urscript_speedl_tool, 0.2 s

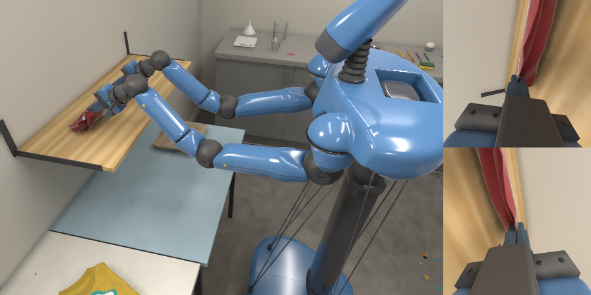R -402 597 1135, -84 53 13, -52 -85 11, 7. L -442 598 954, -81 53 23, 52 85 -11, 4. Base. Camera 1851, 2 62 78, 100 -2 0

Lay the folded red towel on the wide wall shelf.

speedl(in_tool([0.001, -0.125, -0.027, 0.22, 0.01, 0.03]), a=5) # right
rq_move(235) # right
speedl(in_tool([0.006, 0.125, -0.024, -0.21, -0.01, 0.00]), a=5) # left
rq_move(239) # left
set_base([0.000, 0.000, 0.00])
